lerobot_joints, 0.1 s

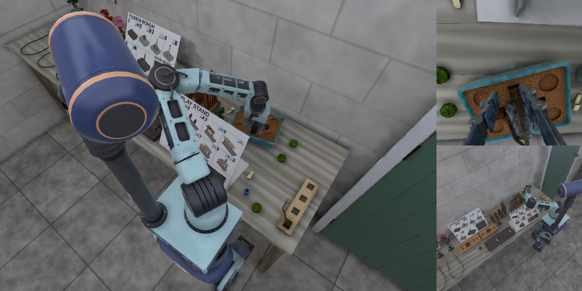R joints -64 65 -77 117 -97 -63 117, 510 76 106, 20 4 -98, -21 98 0, 41. Torso joints 381. Base. Camera -183 -208 1026, 46 33 -82, 58 -82 -1
{"j1.pos": -64.0, "j2.pos": 65.4, "j3.pos": -77.4, "j4.pos": 116.8, "j5.pos": -96.6, "j6.pos": -62.8, "j7.pos": 116.7, "grip.pos": 30, "t1.pos": 380.6, "forward.pos": 0.0, "left.pos": 0.0, "turn_left.pos": 0.0}

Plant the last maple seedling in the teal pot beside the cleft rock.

{"j1.pos": -60.5, "j2.pos": 62.3, "j3.pos": -80.3, "j4.pos": 118.4, "j5.pos": -99.3, "j6.pos": -65.4, "j7.pos": 106.7, "grip.pos": 30, "t1.pos": 380.5, "forward.pos": 0.0, "left.pos": 0.0, "turn_left.pos": 0.0}
